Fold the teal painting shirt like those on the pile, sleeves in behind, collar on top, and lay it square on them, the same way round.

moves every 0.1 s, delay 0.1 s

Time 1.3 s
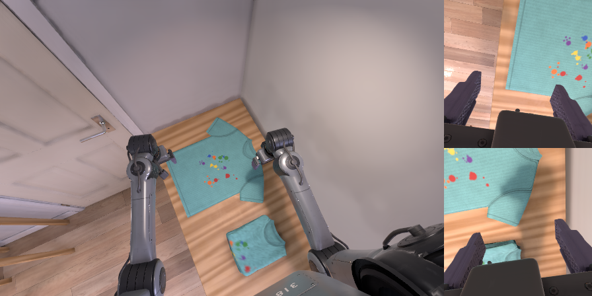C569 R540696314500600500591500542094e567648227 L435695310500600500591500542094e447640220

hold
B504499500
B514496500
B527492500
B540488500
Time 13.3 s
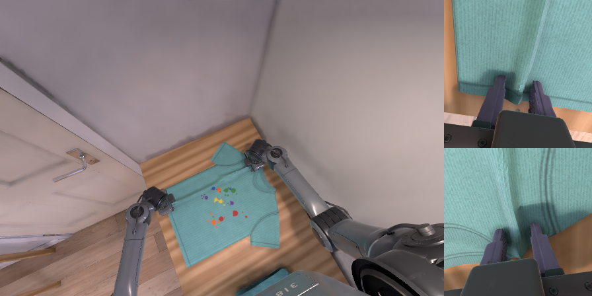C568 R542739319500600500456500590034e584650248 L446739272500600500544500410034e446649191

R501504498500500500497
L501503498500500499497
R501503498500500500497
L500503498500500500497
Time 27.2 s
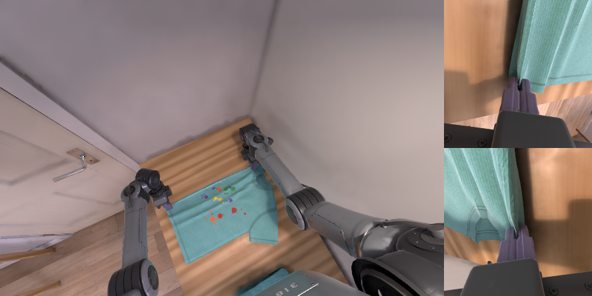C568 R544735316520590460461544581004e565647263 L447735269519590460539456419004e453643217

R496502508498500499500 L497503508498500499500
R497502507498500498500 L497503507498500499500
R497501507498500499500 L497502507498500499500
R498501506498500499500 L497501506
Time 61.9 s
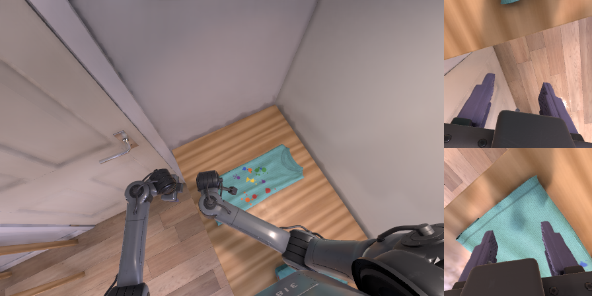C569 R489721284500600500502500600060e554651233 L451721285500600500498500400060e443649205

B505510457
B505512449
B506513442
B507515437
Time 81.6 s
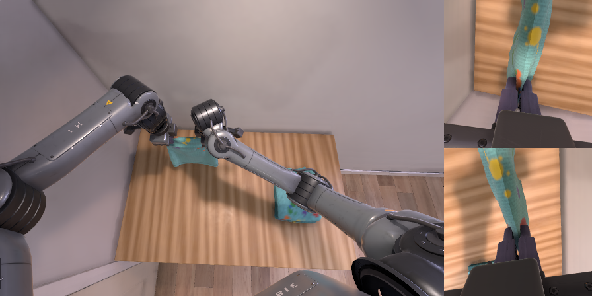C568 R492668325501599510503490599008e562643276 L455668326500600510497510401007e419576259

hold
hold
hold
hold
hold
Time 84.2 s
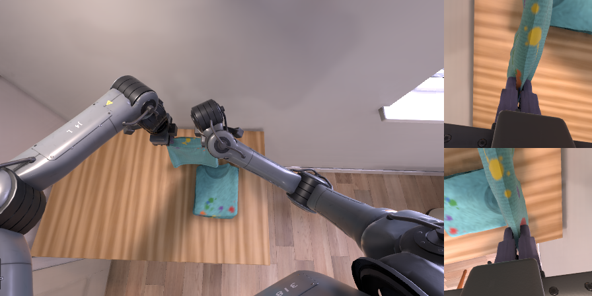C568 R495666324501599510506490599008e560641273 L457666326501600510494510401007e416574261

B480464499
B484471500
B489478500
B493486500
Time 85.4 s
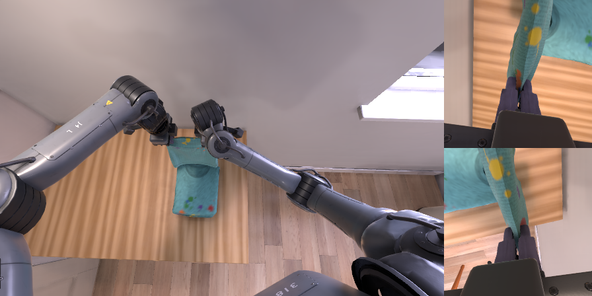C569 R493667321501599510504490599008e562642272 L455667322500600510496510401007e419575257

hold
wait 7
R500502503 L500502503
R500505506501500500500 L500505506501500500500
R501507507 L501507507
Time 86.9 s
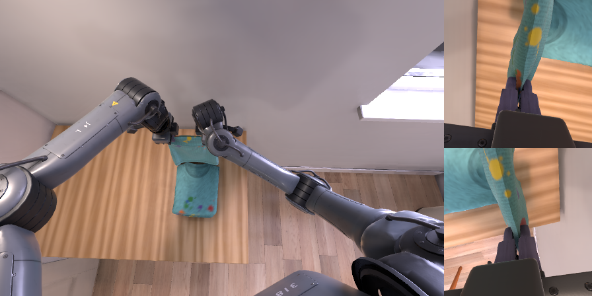C569 R493671325501599512504488599008e561643271 L455671326500599512496512401007e421577258

R501509504502499501500 L501509504502499500500
R500510503 L500510502
R500511500502500500500 L500510500502500500500
R500511498 L500510499502500500500
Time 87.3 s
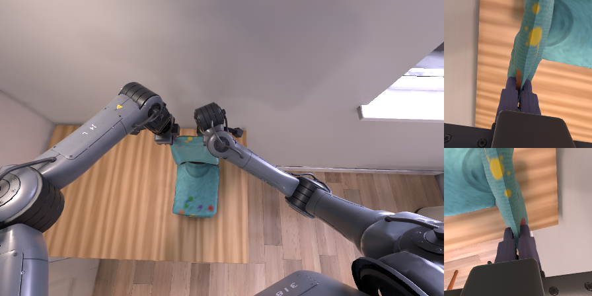C569 R493676326500599514503486599008e561644269 L455676327500599514497514401007e423580258

R500511496503500500500 L500511496503500500500
R500511493503500500500 L500512493503500500500
R500511491503500500500 L499511491503500500500
R500511492503500500500 L500511492503500499500
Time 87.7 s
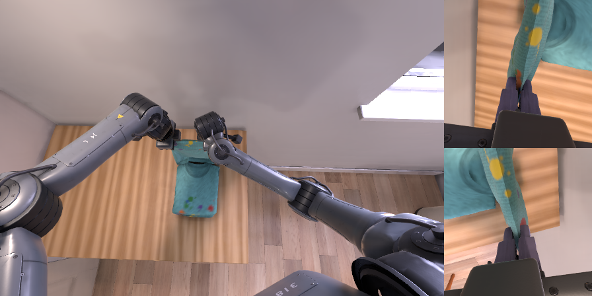C569 R493681324501598518503482598008e563645266 L455681325500598517497517402007e420583256

R500511492503500500500 L500511491503500499500
R499510490503500500500 L500510491503500500500
R499510490503500500500 L499510490503500500500
R500510490503500500500 L500510489503500500500
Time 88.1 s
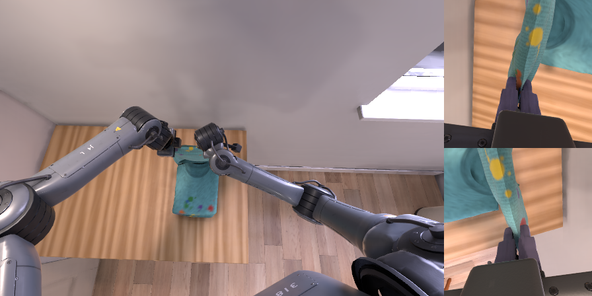C569 R493685320501598522503478598008e566646264 L455685321501598522497522402007e415586253

R500510489504500500500 L499510488504500500500
R500509487504500500500 L500510488504500500500
R500509487503500500500 L499510488504500500500
R500510488503500500500 L500509488504500500500
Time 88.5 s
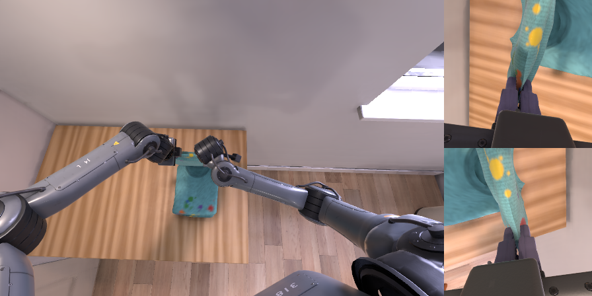C569 R493690315501596527503473596008e570646263 L455690316501596527497527404007e411589249

R499510488504500500500 L499509487503500500500
R499510487504500500500 L499510487503500499500
R499509488504500500500 L500511487504500499500e491504491
R500510487504500500500 L500510487505500500500
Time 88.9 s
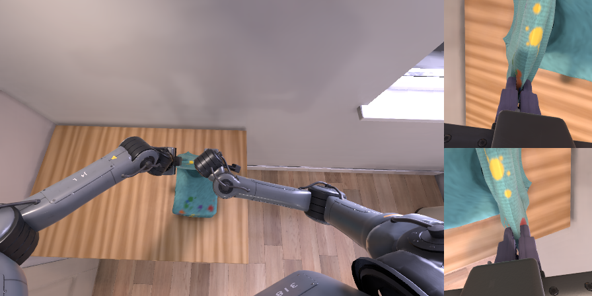C569 R492694309501595532504468595008e574646264 L455694310501595532497532405007e406591244

R500510488505500500500 L500509488505501500500
R500510488505500500500 L499511488505500500500
R500511488505500500500 L499511488505500500500
R499511488504500500500 L500510488505500500500
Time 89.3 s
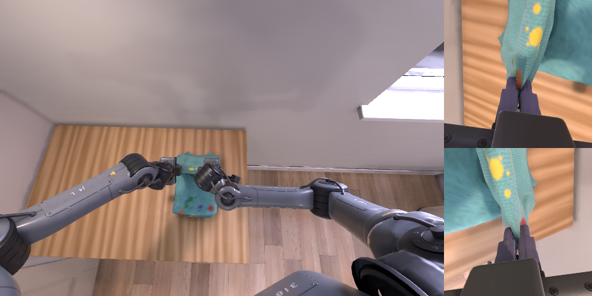C569 R492698304501592539504461592008e577644267 L454698305501592539497539408007e403593240

R499510488504500499500 L500510488505500500500
R499510488505500500500 L499510488505500500500
R500510489505500500500 L499510488504500499500
R500510488504499500500 L500510488504500499500
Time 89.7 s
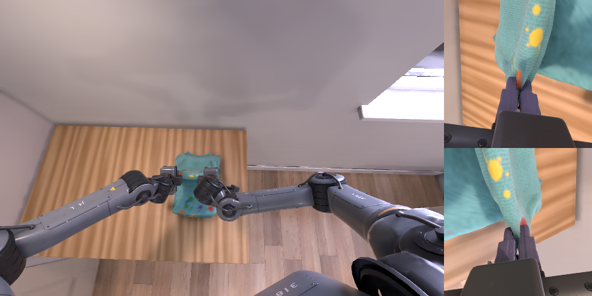C569 R492703298501589545503455589008e576643271 L454703300501589545497545411007e400597235

R499509488505500500500 L499510488505500500500
R500510487505500499500 L500510488505500500500
R499509488504500499500 L499509488505500500500
R499509488504500500500 L500509488505500500500
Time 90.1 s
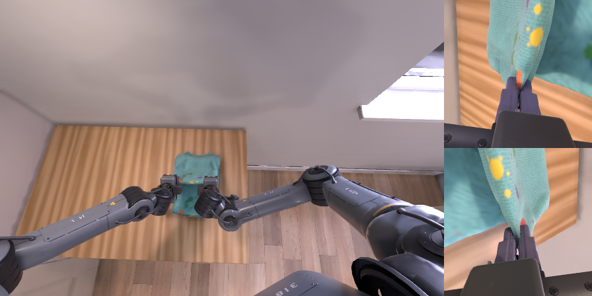C569 R492707293502586551503449586008e573640276 L454707294501586551498551414007e397600230

R500509488505500500500 L500509487505500500500
R500509489505500500500e482497504 L500509488506500500500e496512484
R499508489505500500500 L499508489506500500500e496517479
R499509487505500499500 L500508488505500499500e497516479
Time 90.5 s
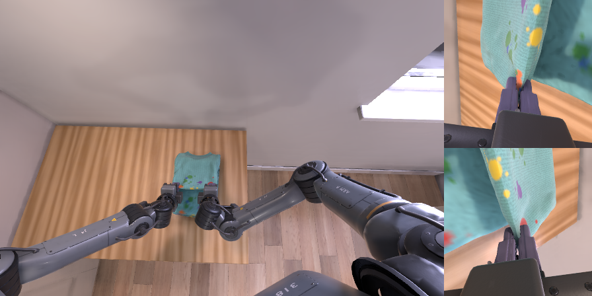C569 R492711288502582557503443582008e567639278 L454711289501582557498557418007e396604225

R500508489506500499500 L500508489505500499500e498515480
R500507490505500500500 L499508489505501500500e500515482
R500508489505500500500 L499508489505500500500e501512486
R500508488504500500500 L500507490506500500500e502511490
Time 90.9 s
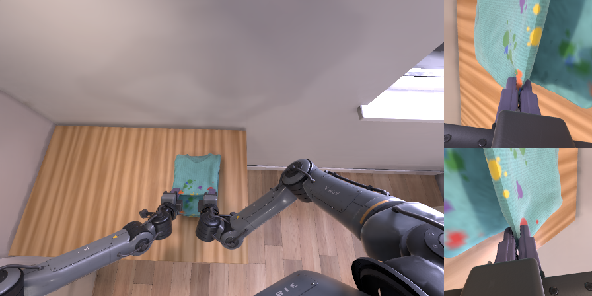C569 R492715283502577563503437577008e559638279 L454715284502578563497563422007e395610217

R499507489504500500500 L500507490506500500500e503511490
R500506490505500499500 L500507489505500500500e503511488
R499505490505500499500 L500506489504500500500e503511488
R499505490504500500500 L499506490504500500500e503511488
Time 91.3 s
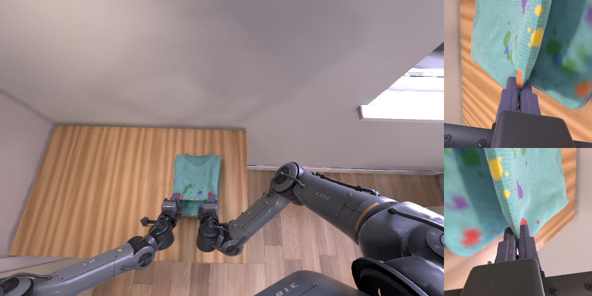C569 R491718278502573569502431573008e552638277 L454718279502573568498568427007e396615212

R500505491504500500500 L500505491505500499500e504511488
R500505491505500500500 L500504491505500499500e504510488
R500504490505500500500 L500504491505500500500e504510488
R500503491504500500500 L499504492505500500500e505511488
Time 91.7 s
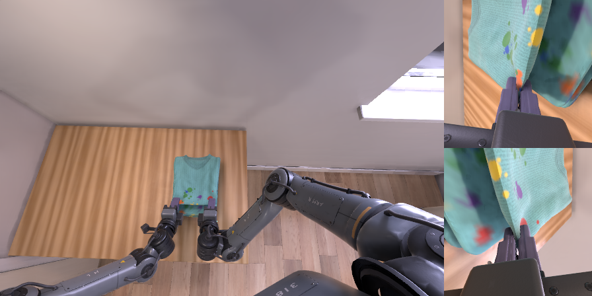C569 R491720274502568573502427568008e546638273 L453720275502568573498573432007e398620207

R500503493504500500500 L501503491505500500500e505510487
R499503492504500500500 L500503492504500500500e505509488
R500503492504500499500 L499503492504500500500e504508488
R500503493504500499500 L500502493504500500500e504508488
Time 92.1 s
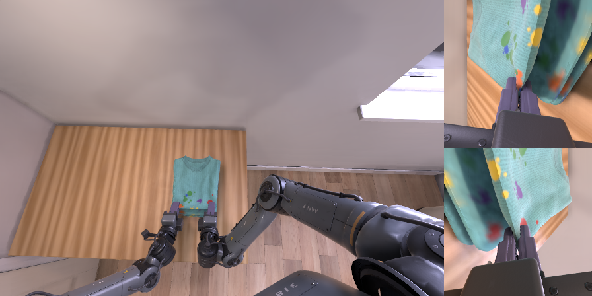C569 R491722270502563577502423563008e541638269 L453722272503564577498577437007e400624202

R500502494503500500500 L500502493504500500500e504508488
R500502493503500500500 L500502494503500500500e504507489
R499501494503500500500 L500502495503500500500e504506490
R499501494503500500500 L500502495503500500500
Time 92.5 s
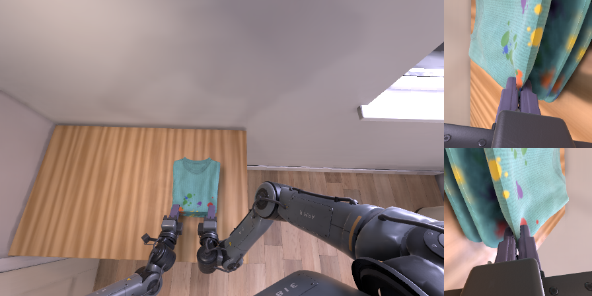C569 R491723268503559580502420559008e538639265 L453722269503560580498580440007e401627196

R500502496e499500497 L500501495503500500500
R500501498501500500500
R500500500
hold
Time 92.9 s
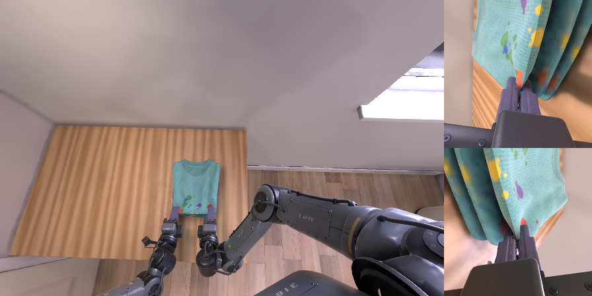C569 R491723266503557582502418557008e537639263 L453723268503557582498582443007e402629194

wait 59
R500500498 L500501498
R501501497 L500502497
R501502496e501500500 L500502496
R500502497e501500501 L501502497
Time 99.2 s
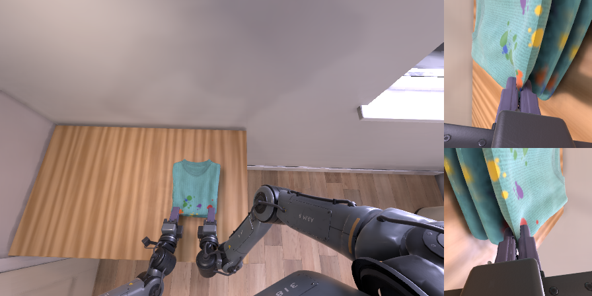C569 R491723266503558582502418558008e537639263 L453723267503557582498582443007e403629194

L500501498
R500500499
hold
hold
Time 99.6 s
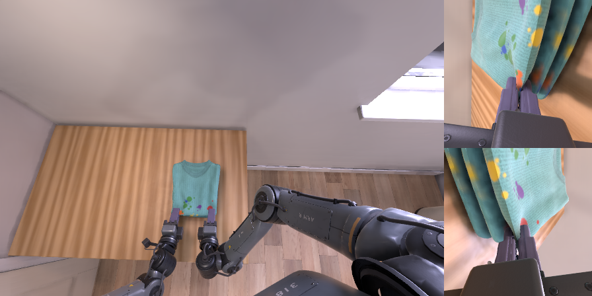C569 R491724265503558582502418558008e538639263 L453724266503557582498582443007e403629194

hold
R500500500500500500519 L500500500500500500519
hold
hold
hold
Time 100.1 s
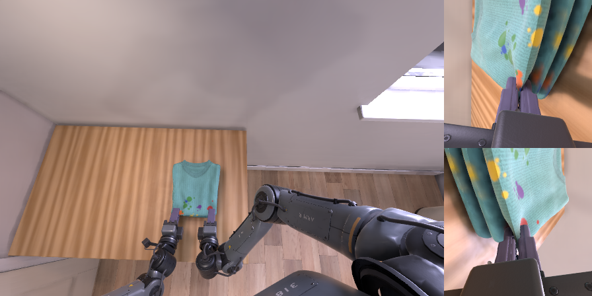C569 R491724265503558582502418558008e538639263 L453724266503557582498582443012e403629194

hold
hold
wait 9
R500499497 L500499498
R500499495 L500499495
